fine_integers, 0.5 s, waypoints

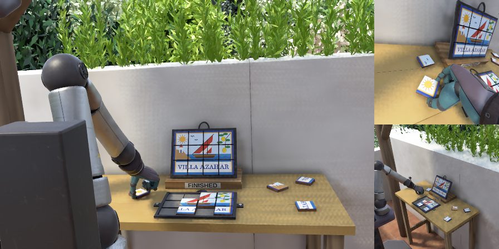R 529 33 15, 21 25 -95, 80 -59 1, 32, tips 16 13 124, 15 76 125, 6 44 72, -10 40 64, -21 39 58. Base. Camera -634 -350 500, 96 17 -20, 16 -98 -6
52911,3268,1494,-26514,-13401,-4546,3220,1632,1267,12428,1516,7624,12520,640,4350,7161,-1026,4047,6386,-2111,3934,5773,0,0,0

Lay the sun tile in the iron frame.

52526,2835,3732,-27264,-12202,-4525,1720,1637,3651,12027,1744,5438,12026,641,4355,6696,-1018,4036,5942,-2087,3938,5398,-1,0,0
